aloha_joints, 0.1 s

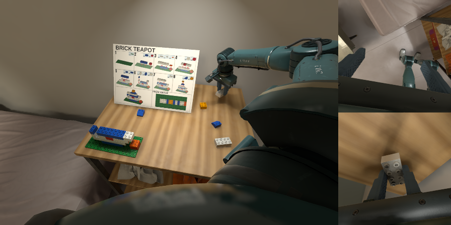R joints 85 78 -109 67 -97 66 -92, 396 -662 65, -1 -26 -97, 100 -7 0, 31. L joints 119 64 -108 96 104 -97 31, 452 363 297, 0 0 -100, 0 -100 0, 110. Torso joints 397. Base. Head -39 46. Camera 92 -51 545, 54 -44 -72, -63 -78 0
[2.086, 1.112, -1.886, 1.672, 1.808, -1.698, 0.540, 1.00, 1.476, 1.363, -1.896, 1.169, -1.701, 1.150, -1.613, 0.28, 0.397, 0.000, 0.000, 0.000, -0.680, 0.805]

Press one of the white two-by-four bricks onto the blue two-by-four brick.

[2.085, 1.111, -1.886, 1.670, 1.807, -1.698, 0.539, 1.00, 1.543, 1.504, -1.864, 1.419, -1.792, 1.266, -1.498, 0.00, 0.397, 0.000, 0.000, 0.000, -0.678, 0.805]
